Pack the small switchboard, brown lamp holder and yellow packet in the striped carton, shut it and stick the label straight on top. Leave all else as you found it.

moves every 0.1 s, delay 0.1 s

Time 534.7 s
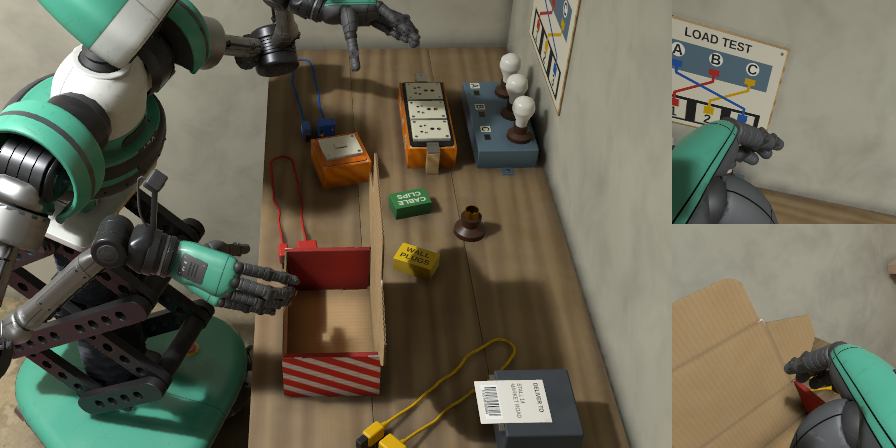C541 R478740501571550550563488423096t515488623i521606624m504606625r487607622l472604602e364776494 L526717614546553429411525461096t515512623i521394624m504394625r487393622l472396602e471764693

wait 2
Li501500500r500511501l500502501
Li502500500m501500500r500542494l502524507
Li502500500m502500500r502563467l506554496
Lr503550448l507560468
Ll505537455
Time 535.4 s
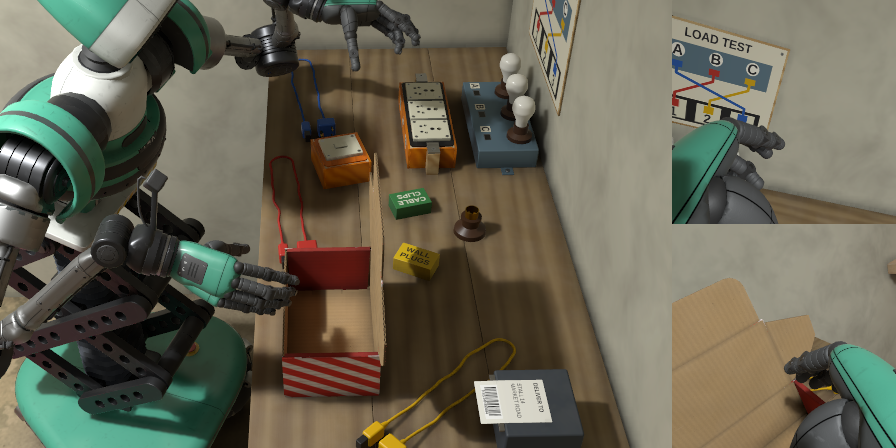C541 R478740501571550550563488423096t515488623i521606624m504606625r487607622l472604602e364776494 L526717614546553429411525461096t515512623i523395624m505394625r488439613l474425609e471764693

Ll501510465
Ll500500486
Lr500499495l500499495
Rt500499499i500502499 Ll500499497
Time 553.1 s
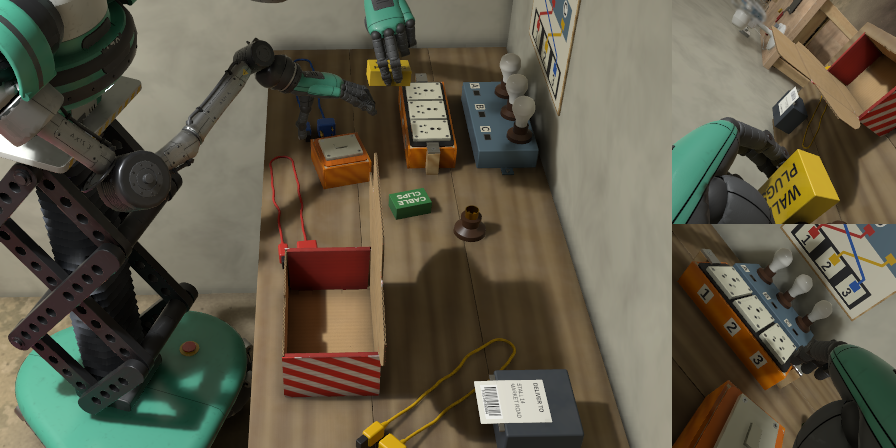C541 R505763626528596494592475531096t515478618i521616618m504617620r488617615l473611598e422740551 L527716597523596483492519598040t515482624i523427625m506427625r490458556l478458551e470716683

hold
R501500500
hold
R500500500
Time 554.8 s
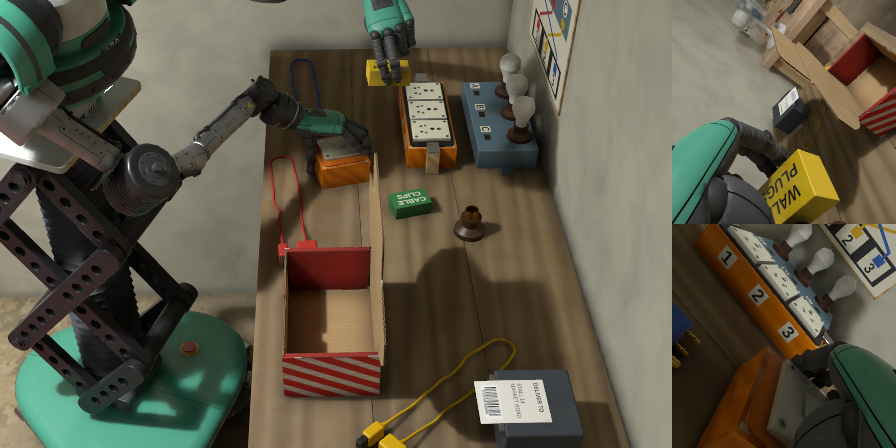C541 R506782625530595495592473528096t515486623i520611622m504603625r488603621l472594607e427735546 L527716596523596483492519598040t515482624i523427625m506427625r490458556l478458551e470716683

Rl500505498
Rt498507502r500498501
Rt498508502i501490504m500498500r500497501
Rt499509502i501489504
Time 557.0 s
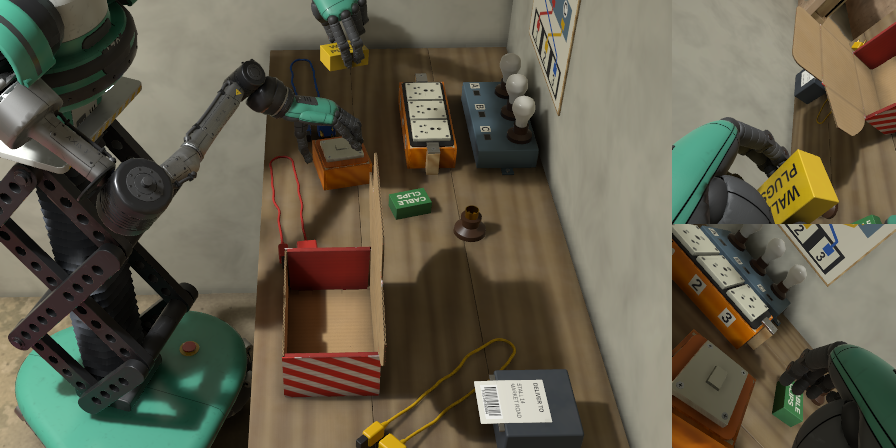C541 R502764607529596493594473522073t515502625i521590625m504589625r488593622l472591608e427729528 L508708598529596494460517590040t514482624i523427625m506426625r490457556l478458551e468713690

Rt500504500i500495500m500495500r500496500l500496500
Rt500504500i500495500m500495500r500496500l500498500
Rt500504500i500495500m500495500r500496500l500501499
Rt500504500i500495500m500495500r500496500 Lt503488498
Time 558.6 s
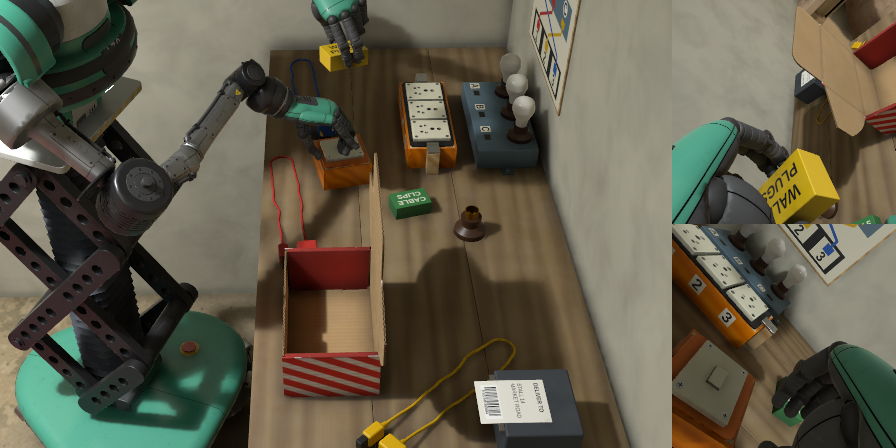C541 R502764607529596493594473522027t515522625i521565625m504564625r488569622l473590609e427729528 L508708598529596494460517590040t515482624i523427625m506426625r490457556l478458551e468713690

Rt500505500i500495500m500495500r499494500
Rt499505500i500495500m500495500r499494500
Rt499505500i500495500m500495500r500494500
Rt500505500i500494500m500495500r500494499
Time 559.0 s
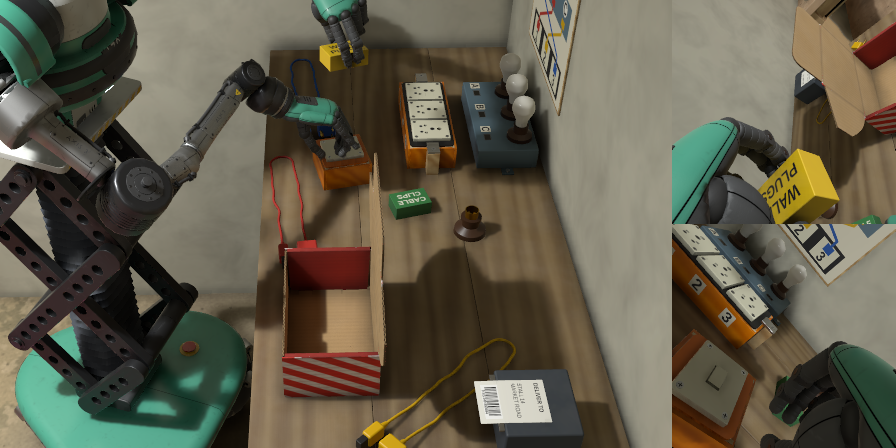C541 R502764607529596493594473522015t515528625i521559626m504557626r487561622l472590609e427729528 L508708598529596494460517590040t515482624i523427625m506426625r490457556l478458551e468713690

Rt500505500i500494500m500495500r500494499
Rt500505500i500494500m500495500r500494500
Rt500505500r500495500
Rt500502500i500503500m500507500r500503500l499486503
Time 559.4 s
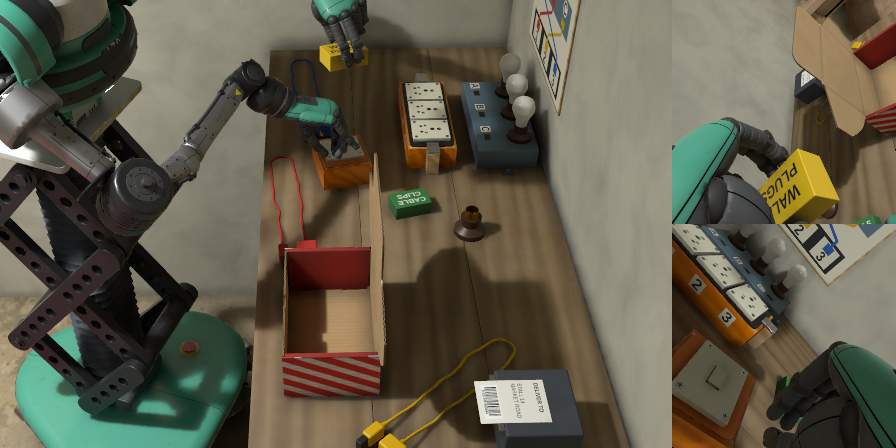C541 R502764607529596493594473522003t515534625i521552626m504551626r487554622l472590609e427729528 L508708598529596494460517590040t515482624i523427625m506426625r490457556l478458551e468713690

Rt500495500i500512500m500510500r500509500l500476500
Rt500488500i500517500m500515501r500515501l502485499
Rt500484500i500520499m500515500r500515500l502500498
Rt500483500i500518500m500516500r500516500l500513500
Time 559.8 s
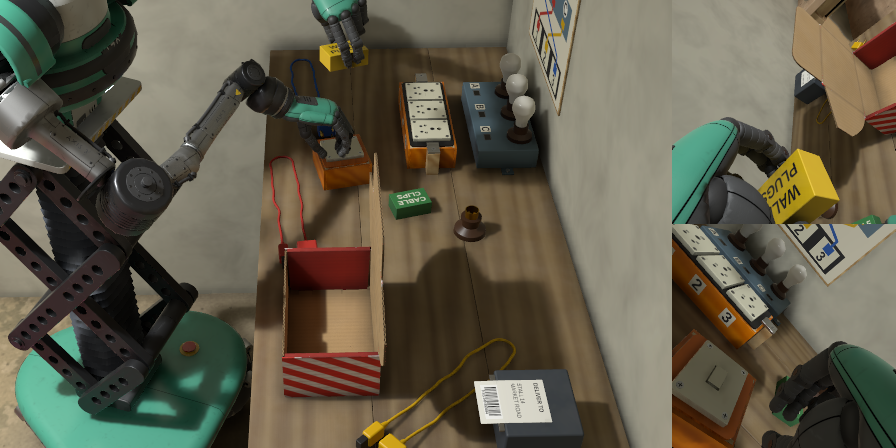C541 R502764607529596493594473522021t515527625i521564626m504564626r487565622l473570609e427729528 L508708598529596494460517590040t515482624i523427625m506426625r490457556l478458551e468713690

Rt500482499i500517499m500516499r500518500l499517500
Rt500482500i500517500m500519500r500515501l500515499
Rt500485500i500517499m500521499r500518500l501513497
Rt500486500i500518500m500520500r500515499l501511496
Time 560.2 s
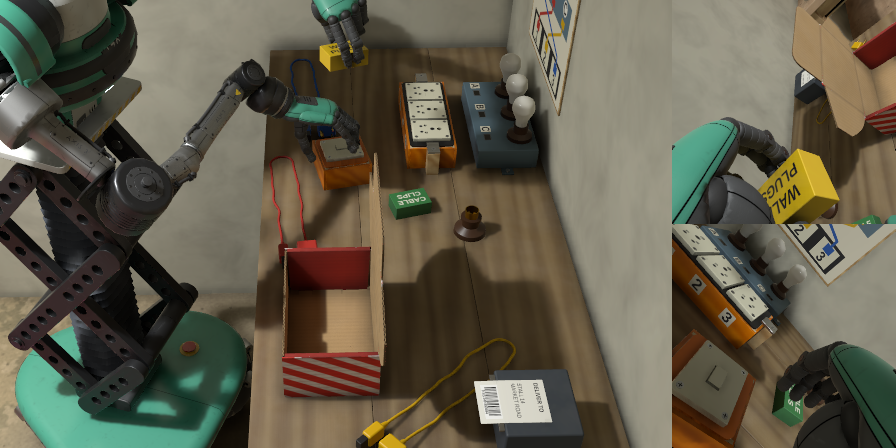C541 R502764607529596493594473522066t515505625i521587626m504586626r487586623l472590609e427729528 L508708598529596494460517590040t515482624i523427625m506426625r490457556l478458551e468713690

Rt501486498i500514498m500517499r500517498l499514493
Rt500481493i500513495m500513497r500516497l499515491
Rt500482492i500514492m500518491r500516494l499516489
Rt499482491i500523487m500516490r500521488l499516487
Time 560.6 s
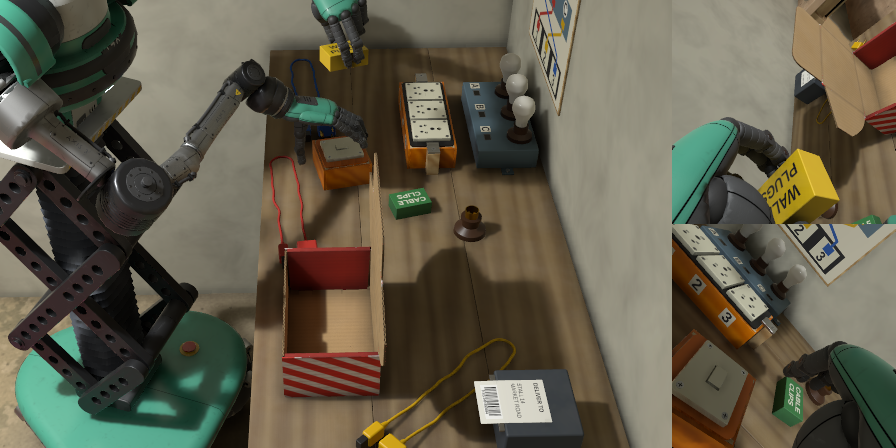C541 R502764607529596493594473522096t515485621i521604625m504608623r487608620l472606601e427729528 L508708598529596494460517590040t515482624i523427625m506426625r490457556l478458551e468713690

Rt499483489i500520486m500519487r500520486l497516485
Rt500488491i500512491
Ri500506494m500508494r500507494
Rt500496496l499502497
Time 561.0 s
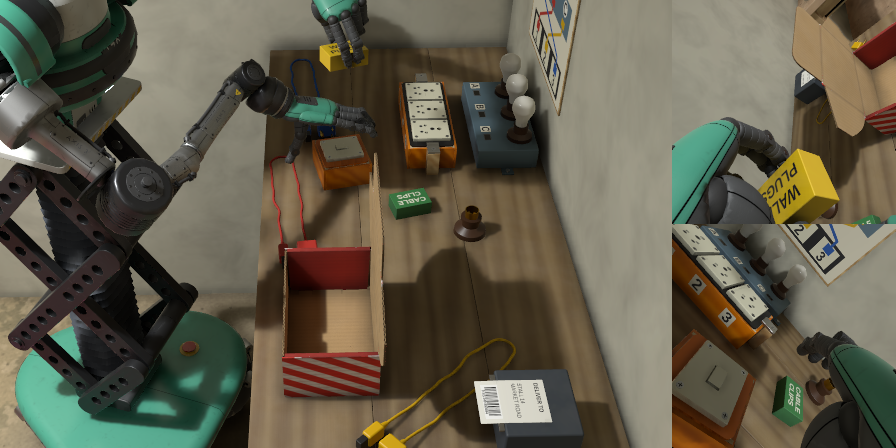C541 R502764607529596493594473522096t515467610i521627610m504629610r487629606l470624585e427729528 L508708598529596494460517590040t515482624i523427625m506426625r490457556l478458551e468713690

Rt500498497i500502497
R500499501t500502501i500497502m500497502r500498502l501498502
R503499511t500505505i500495504m500494505r500495505l501497503
R507499525500499500500t500506506i500495505m500493506r500494506l501497503
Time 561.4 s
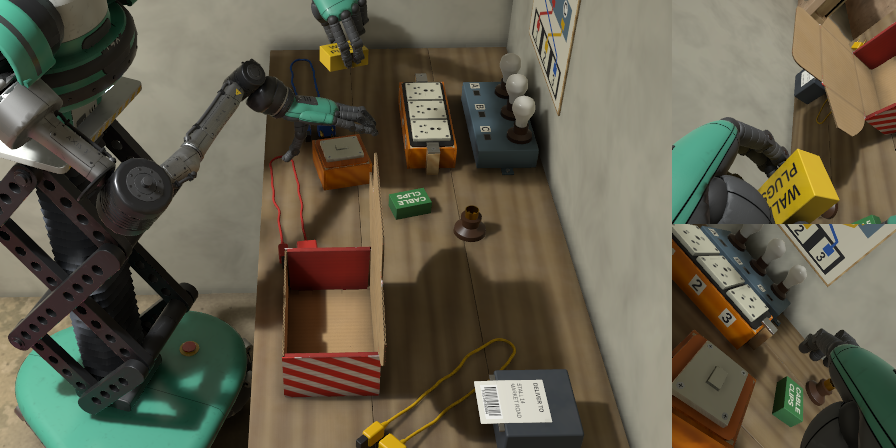C541 R503764608529596493594473522096t515465608i521627609m504629610r487630605l471621588e427729528 L508708598529596495460517590040t515482624i523427625m506426625r490457556l478458551e468713690

R508500533499498500500t500510507i500491507m500495504r500493506l501495505
R508502534499498500500t500505503i500496504m500495504r500494504l500496504e513492530
R506511526t500506504i500495504m500495504r500493504e509493523
R504522514500499500500i500496503m500495504r500495504l500499501e502501515
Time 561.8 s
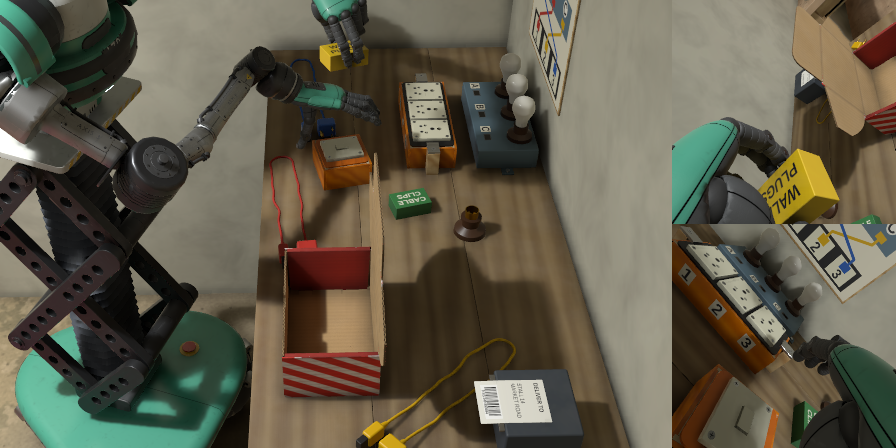C541 R506765621529596493593474525096t515474615i521620615m504622616r487622612l472615595e432728539 L508708598529596495460517590040t515482624i523427625m506426625r490457556l478458551e468713690

R501529505t500499500m500496503e496508508
R500529501t500500499i500496503m500496503r500497502l500498501e494509505
R500528500t500502501i500494504m500494504r500494504l500495504e494508504
R499527500t500504502i500493504m500494503r500494503
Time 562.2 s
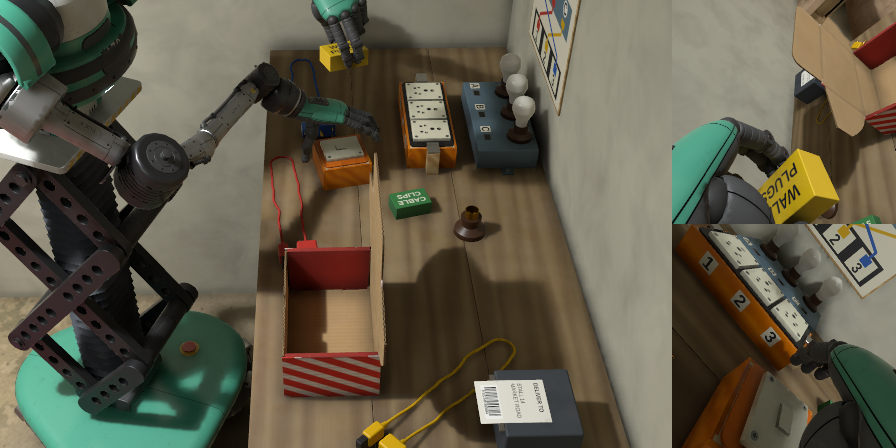C541 R507777624528596493593474525096t515476616i521615619m504616620r487616616l472612596e431729544 L508708598529596495460517590040t515482624i523427625m506426625r490457556l478458551e468713690

R499517500t500504502i501492504m500494503r500494503l500495504
R499506500t500504502i500493503m500494503r500494503l500495504
Rt500503502i501497501m500495502l500493504
Rt500503502m500495501r500496502
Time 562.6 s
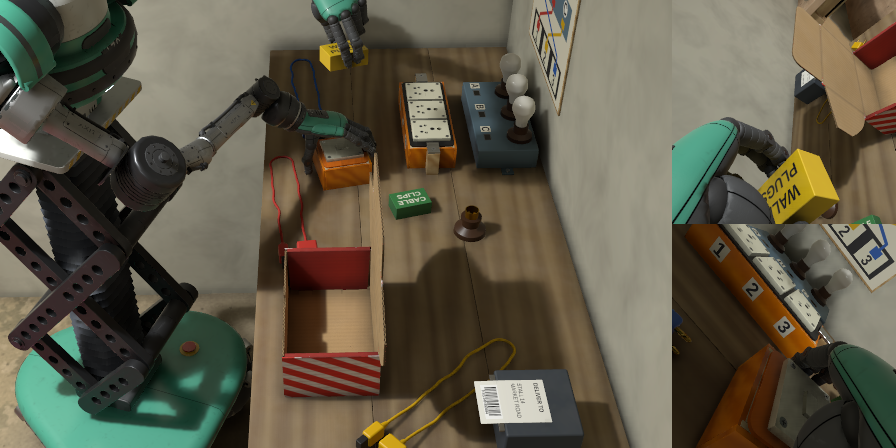C541 R507783624529596493593474525096t515481619i520611622m504608624r487608621l472606601e430731545 L508708598529596494460517590040t515482624i523427625m506426625r490457556l478458551e468713690

Rt500504503m500495501r500495501l500498501
Rt500505503m500495501r500495500l500501500
Rt500506503i500498501m500494501r500501500
Rt500507503m500496500r500502500l501500500
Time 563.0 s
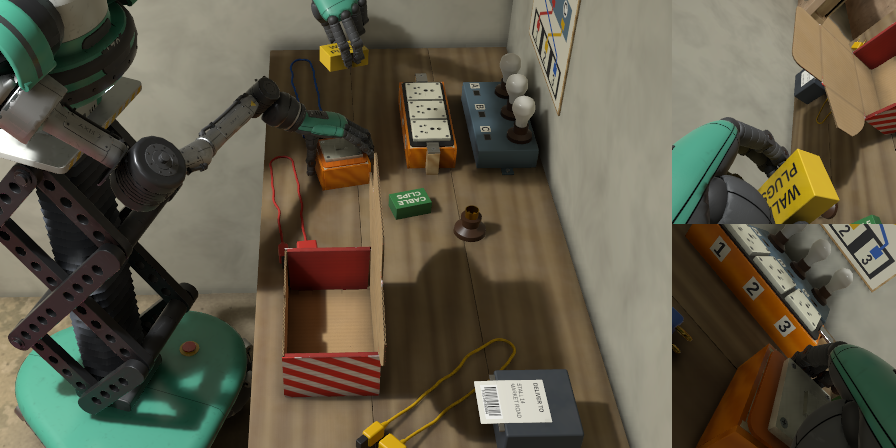C541 R507783624529596493593474525096t515485622i521610622m504602626r487604622l471603603e430732545 L508708598529596494460517590040t515482624i523427625m506426625r490457556l478458551e468713690

Ri500496502m499500500r500499500l501497502
Rt500519504i500487504m500495500r500498501
Rt501535505i500479505m500490500r500496501
Rt501541505i500476506m500487501r500494501
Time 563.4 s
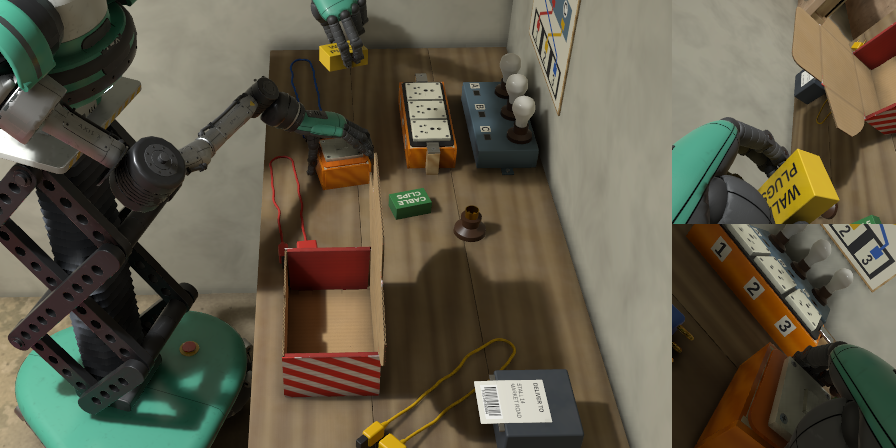C541 R506783624529596493593474525096t515487622i521612621m504604625r487606621l472601604e430732545 L508708598529596495460517590040t515482624i523427625m506426625r490457556l478458551e468713690

Rt500530503i500480505r500494501
Rt499508502i500493503m500495501r500498501
Rt499495499i500502500m500501500r500502500
Rt500495498i500503499m500502500r500503499
Rt500496499i500501499m500503500r500503499l500502499
Rt500499499i500501498m500503499r500503499l500503498
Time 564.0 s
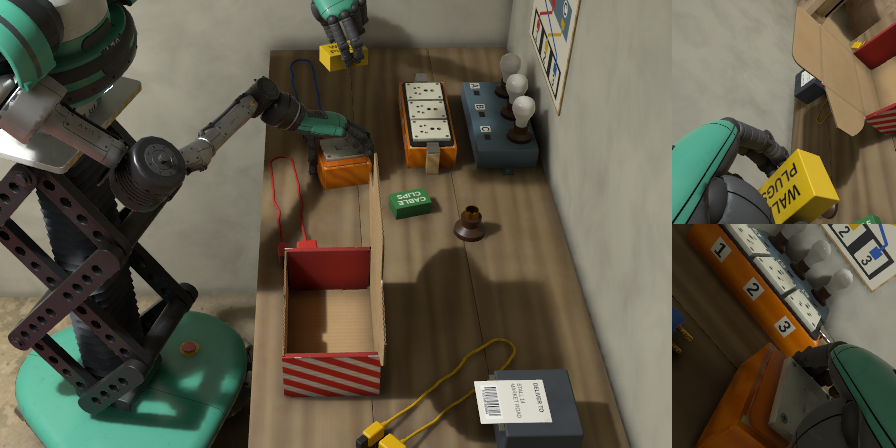C541 R507783624529595493593474525096t515488623i521614621m504605626r487607621l473599605e430732545 L508708598529596494460517590040t515482624i523427625m506426625r490457556l478458551e468713690

Rt500499499i500502498m500503498r500503498l500504498
Rt500499499r500501499
Rt500499500
hold
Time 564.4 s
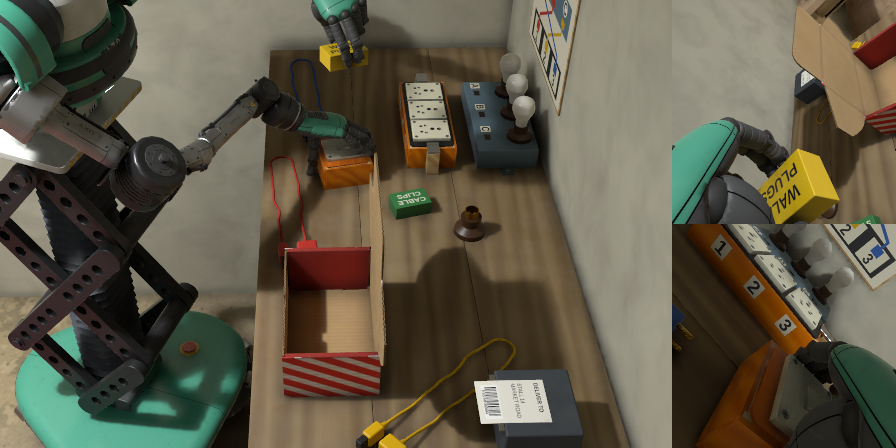C541 R507783624528596493593474525096t515485621i521615619m504609624r487611619l473602603e430732545 L508708598529596494460517590040t515482624i523427625m506426625r490457556l478458551e468713690

Ri500498501
R501501501499501502500i500497502
R501504501499502505500t500503501i500498501m500499501r500499501l500499501
Rt500506502i501500500m500496502r500496502l500496502
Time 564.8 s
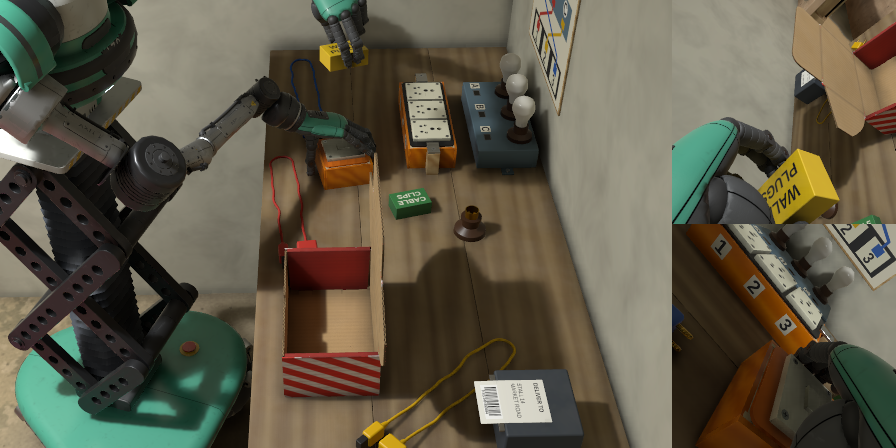C541 R507783624527596492594475525096t515485622i521614619m504609624r487610620l472603603e430731546 L508708598529596495460517590040t515482624i523427625m506426625r490457556l478458551e468713690

Rm500495501r500495502l500497502
R500501500500500501500t500499500m500495501r500495501l499500500
R500501500m500495500r501500500
Rt500501500i500498501m500499500r500499500
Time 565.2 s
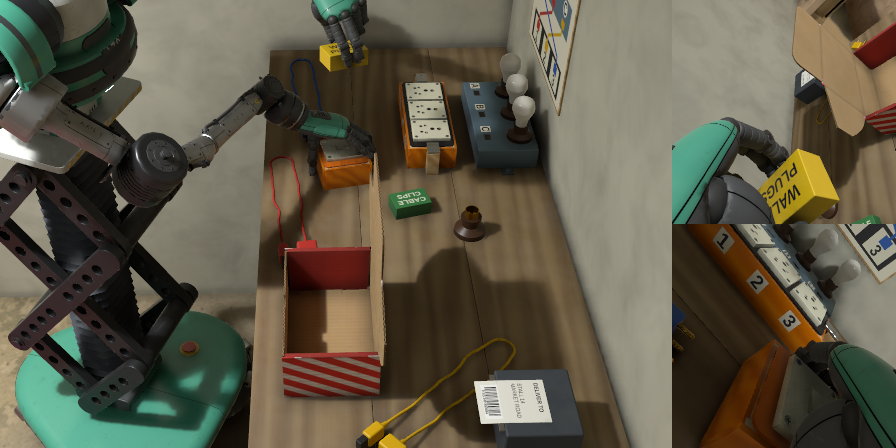C541 R507784624524597492595479524096t515488623i521615619m504605625r487606621l472602604e430731547 L508708598529596494460517590040t515482624i523427625m506426625r490457556l478458551e468713690

Rt500519504i499491503m500496500r500498501l500502499
Rt500534504i499485505m500492501r500495501
Rt501537502i499482505m500488501r500493502l500501500
Rt501533501i500483505m500487501l500498501
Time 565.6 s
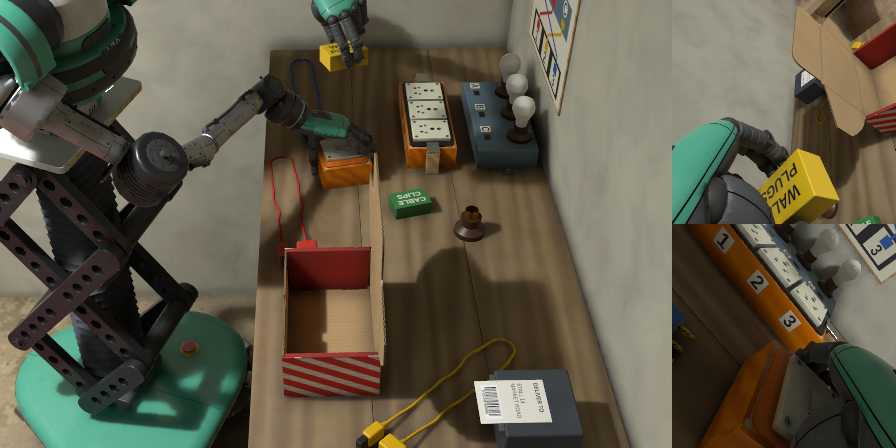C541 R507784624524597491595479524096t515494625i521612620m504604625r487606621l472603603e430731548 L508708598529596494460517590040t515482624i523427625m506426625r490457556l478458551e468713690

Rt501536501i500479506m501483500r501493502l500494503
hold
R500501500i500480506l500496502
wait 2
R500488500
R500474499
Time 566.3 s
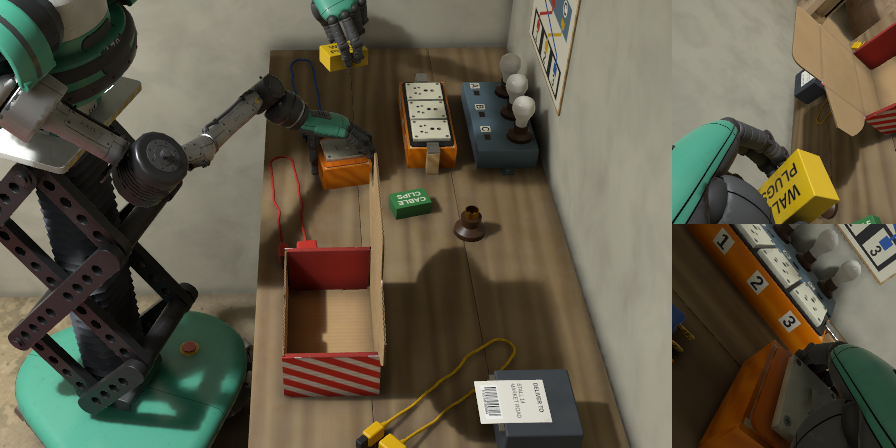C541 R507784624524597492595479524096t516494625i521611621m504602625r487605622l472600604e430731547 L508708598529596494460517590040t515482624i523427625m506426625r490457556l478458551e468713690

R500465496t498538502m500485500r500495501l501499501
R498465491500501500500e508487486
R495469477500503499500e506486474
R492476464500504499500e499491463
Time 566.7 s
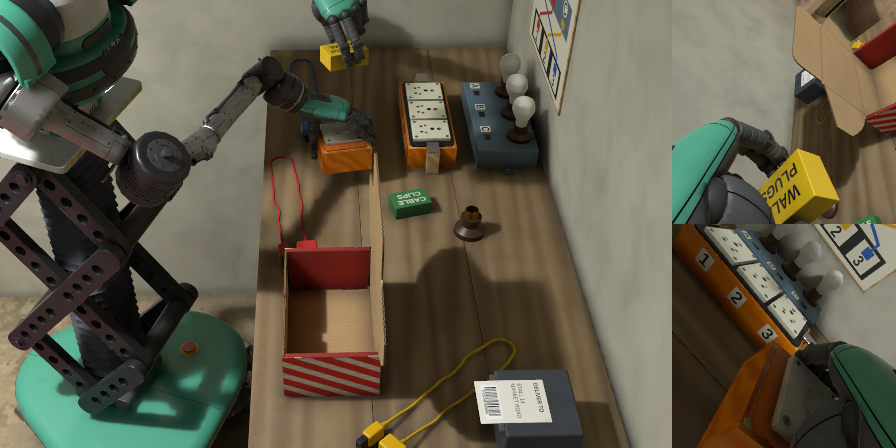C541 R507771622523597492595479523096t516494625i521611621m504602625r487604622l472600605e433728543 L508708598529596494460517590040t515482624i523427625m506426625r490457556l478458551e468713690

R490482454501504499500e492496458
R489485451501505499500e487497456
R489486450501505499500t498537501i501481505l500498501
R489487450500505499500
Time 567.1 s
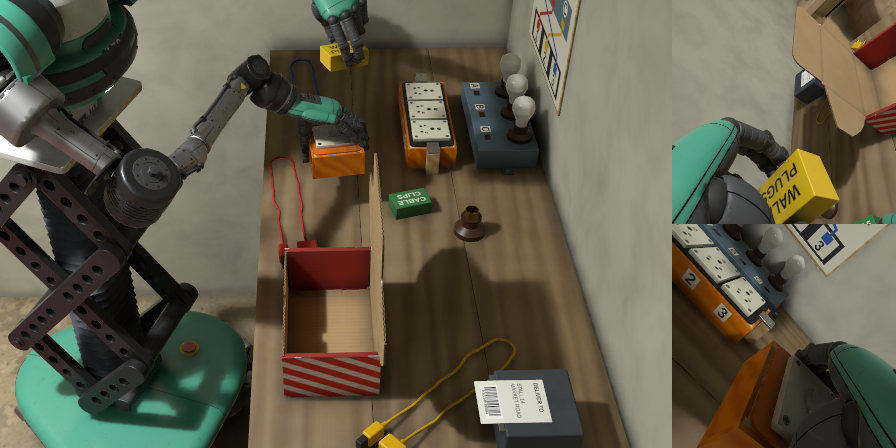C541 R503763604525596491596477517096t516494625i521611621m504602625r487604622l472600605e430725526 L508708598529596494460517590040t515482624i523427625m506426625r490457556l478458551e468713690

R490487450500505499500
R490487450501505498500e477491461
R489487450501505498500
R489487450500505499500
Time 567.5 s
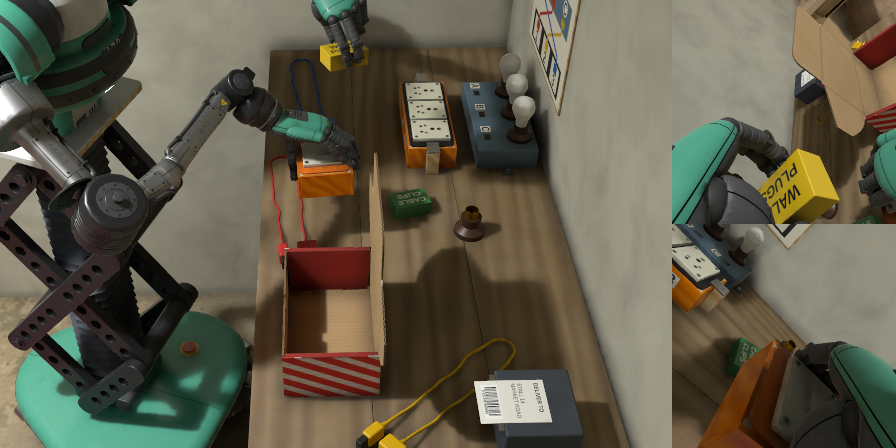C541 R498757583527596491596474510096t516494625i521610621m504602625r487604622l472600605e420723509 L508708598529596494460517590040t515482624i523427625m506426625r490457556l478458551e468713690

R489487450500505499500
R490487450501505499500e468485468
R490487450501505499500e467482470
R490486451500504498500e465481473
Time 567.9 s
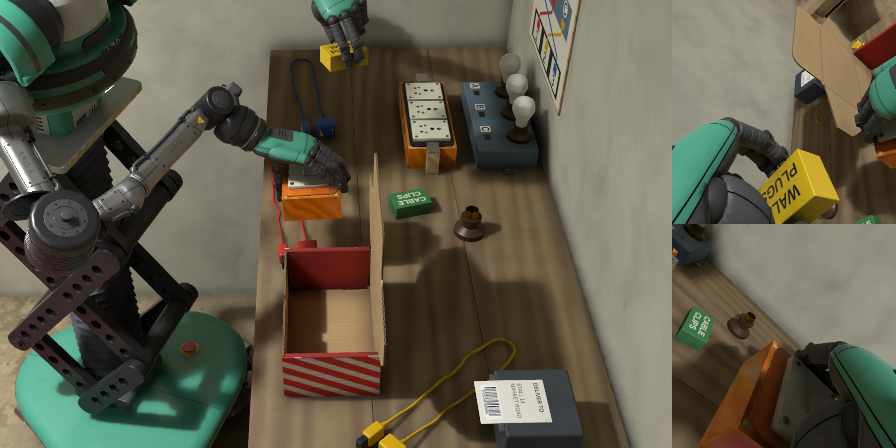C541 R493752561529595490596472503096t516494625i521610621m504602625r487604622l472600605e407718494 L508708598529596494460517590040t515482624i523427625m506426625r490457556l478458551e468713690

R489486451500504498500e464481477
R489487451500505499500e463480479
R490487451501505499500e463479483
R491487454501505498500e464479486
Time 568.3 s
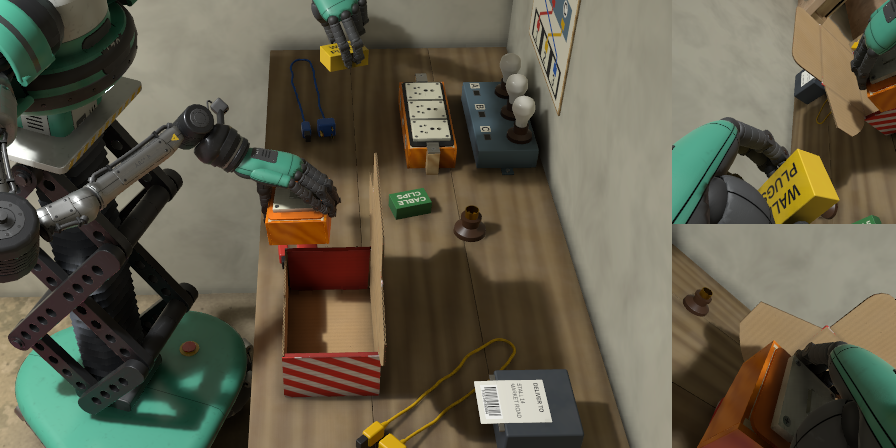C541 R489746539530595488595469496096t516494625i521610621m504602625r487604622l472600605e391709483 L508708598529596494460517590040t515482624i523427625m506426625r490457556l478458551e468713690

R494492472t497537501i501483505r500494501l501499501
R497497491
R500499500l501497501
Rr500493501l500499501
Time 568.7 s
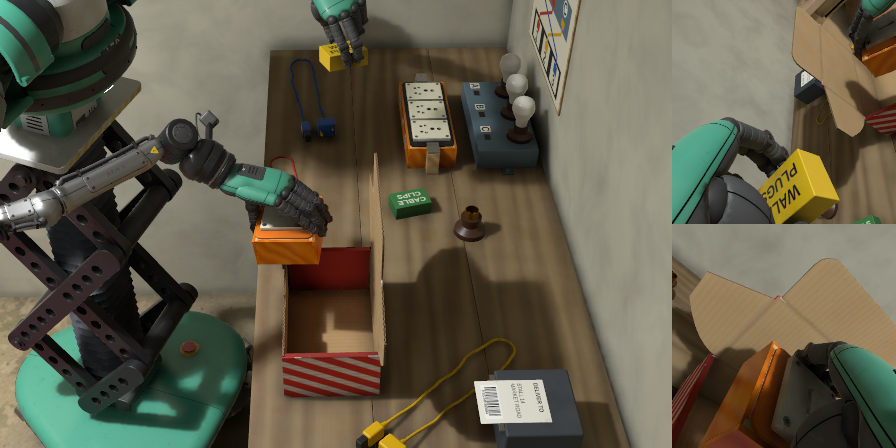C541 R486742527532594488594467492096t515494625i521610621m504602625r487604622l472600604e381703480 L508708598529596495460517590040t515482624i523427625m506426625r490457556l478458551e468713690

Rt499537501i500483505l500502499
hold
B500498501
Rt500537502i500483505r500492502l500497502 B501491502
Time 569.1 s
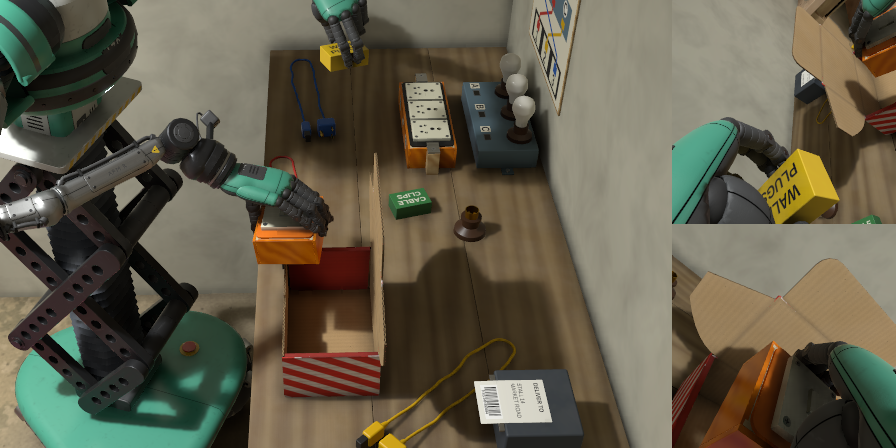C541 R486743527531594488594468492096t514494625i521610621m504602625r487604621l472602604e381703480 L508708598529596495460517590040t515482624i523427625m506426625r490457556l478458551e468713690

B502481504
B503470506
Rr500493502l500496502 B503461508
B504454510
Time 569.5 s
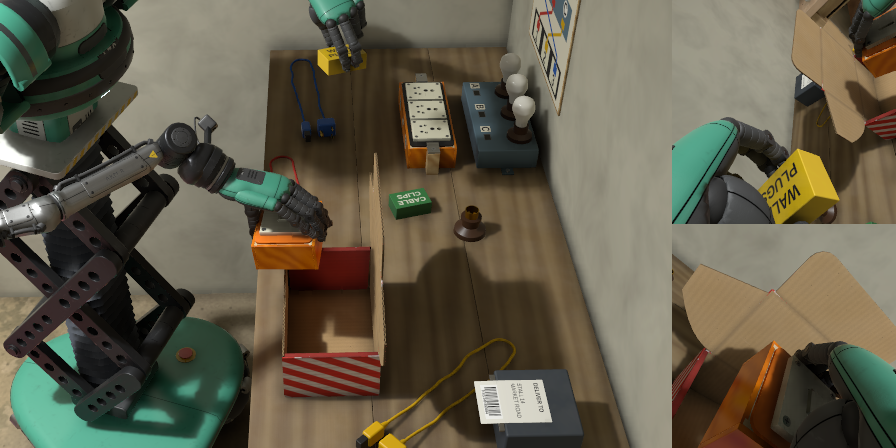C541 R486742522531594488594468493096t515494625i521611621m504602625r487604622l472600605e381703473 L507709594529596494459518590040t515482624i523427625m506426625r490457556l478458551e465713683

B505448511
B505444512
B505442513
B505442513
